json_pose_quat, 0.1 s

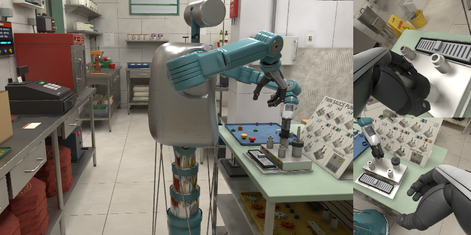R 258 -322 334, -35 43 -83, 94 13 -33, 40, tips 15 19 125, 21 74 125, 4 74 125. L 460 -1 117, 1 4 -100, 32 95 4, 55, tips 16 -12 124, 24 -82 126, 7 -81 125. Base. Camera -54 -1414 529, 1 97 -23, 100 -1 0
{"right": {"position": [0.258, -0.322, 0.334], "rotation": [0.289, -0.660, -0.693, -0.037], "gripper": 0.040, "thumb": [0.015, 0.019, 0.125], "index": [0.021, 0.074, 0.125], "middle": [0.004, 0.074, 0.125]}, "left": {"position": [0.460, -0.001, 0.117], "rotation": [0.001, 0.163, 0.986, 0.022], "gripper": 0.055, "thumb": [0.016, -0.012, 0.124], "index": [0.024, -0.082, 0.126], "middle": [0.007, -0.081, 0.125]}, "base": [0.000, 0.000, 0.000]}

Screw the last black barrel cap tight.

{"right": {"position": [0.259, -0.323, 0.334], "middle": [0.004, 0.074, 0.124]}, "left": {"position": [0.460, -0.002, 0.118], "rotation": [0.006, -0.042, 0.999, 0.019], "thumb": [0.015, -0.012, 0.124], "middle": [0.007, -0.082, 0.125]}}
